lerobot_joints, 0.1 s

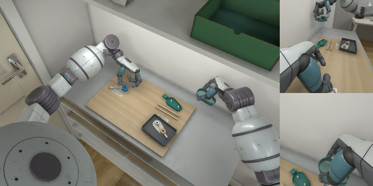R joints 73 67 -25 110 70 -65 56, 765 -374 157, 13 50 -86, 96 -26 -1, 32, tips 22 22 153, 22 93 154, 9 56 78. L joints 104 19 -59 59 111 -96 -34, 787 6 65, -58 -6 -82, -9 100 -1, 16, tips 24 -33 134, 25 -84 135, 9 -55 93. Torso joints 317. Base. Camera 87 -212 1008, 58 13 -81, 22 -97 0
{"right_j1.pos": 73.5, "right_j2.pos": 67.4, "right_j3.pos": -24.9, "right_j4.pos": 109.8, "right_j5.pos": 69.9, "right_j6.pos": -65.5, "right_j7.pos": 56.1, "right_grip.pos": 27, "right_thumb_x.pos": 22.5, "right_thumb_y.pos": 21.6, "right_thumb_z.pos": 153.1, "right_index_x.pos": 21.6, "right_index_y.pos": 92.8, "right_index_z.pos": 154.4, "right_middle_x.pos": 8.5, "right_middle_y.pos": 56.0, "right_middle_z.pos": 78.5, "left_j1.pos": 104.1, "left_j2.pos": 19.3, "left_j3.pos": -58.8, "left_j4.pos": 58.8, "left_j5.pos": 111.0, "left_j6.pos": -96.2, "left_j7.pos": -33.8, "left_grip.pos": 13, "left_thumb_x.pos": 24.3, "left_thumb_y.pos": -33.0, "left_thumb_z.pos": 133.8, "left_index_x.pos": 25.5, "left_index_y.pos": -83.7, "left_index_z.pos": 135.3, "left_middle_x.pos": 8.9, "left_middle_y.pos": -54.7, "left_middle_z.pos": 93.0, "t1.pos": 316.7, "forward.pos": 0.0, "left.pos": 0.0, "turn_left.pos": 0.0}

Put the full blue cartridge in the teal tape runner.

{"right_j1.pos": 73.4, "right_j2.pos": 67.4, "right_j3.pos": -24.8, "right_j4.pos": 109.8, "right_j5.pos": 70.0, "right_j6.pos": -65.4, "right_j7.pos": 56.1, "right_grip.pos": 15, "right_thumb_x.pos": 25.3, "right_thumb_y.pos": 52.7, "right_thumb_z.pos": 146.0, "right_index_x.pos": 26.2, "right_index_y.pos": 61.7, "right_index_z.pos": 146.4, "right_middle_x.pos": 8.5, "right_middle_y.pos": 56.0, "right_middle_z.pos": 78.4, "left_j1.pos": 106.8, "left_j2.pos": 15.1, "left_j3.pos": -60.0, "left_j4.pos": 46.7, "left_j5.pos": 110.5, "left_j6.pos": -103.6, "left_j7.pos": -42.9, "left_grip.pos": 13, "left_thumb_x.pos": 24.3, "left_thumb_y.pos": -32.6, "left_thumb_z.pos": 133.8, "left_index_x.pos": 25.4, "left_index_y.pos": -84.0, "left_index_z.pos": 135.7, "left_middle_x.pos": 8.9, "left_middle_y.pos": -54.7, "left_middle_z.pos": 93.1, "t1.pos": 316.7, "forward.pos": -0.1, "left.pos": -0.1, "turn_left.pos": 0.0}
